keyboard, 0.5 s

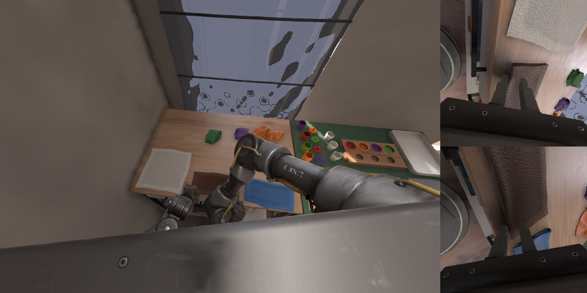R 62 791 208, 8 84 53, 11 -54 83, 22. L -131 791 235, 8 84 54, 12 -54 83, 22. Base. Head -6 57. Camera 1545, 0 84 54, 100 0 0

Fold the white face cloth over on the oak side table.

R> r42 s3 k14 j2 z6 L> r42 s3 k14 j2 z3
